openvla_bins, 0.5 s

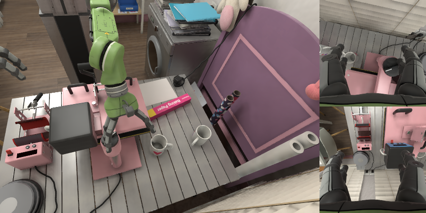R -447 -82 432, -13 56 82, 94 -18 27, 126, tips 18 -74 147, 18 74 147, -18 74 147, -18 -74 147. L -96 94 533, 14 88 45, -87 33 -37, 126, tips 18 74 147, 18 -74 147, -18 -74 147, -18 73 147. Camera 838, 13 -56 -82

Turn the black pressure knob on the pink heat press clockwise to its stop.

128 128 128 128 128 128 255 128 128 128 128 128 128 128 128 128 128 128 128 130 88 99 128 128 128 255 128 128 128 128 128 128 128 128 128 128 124 130
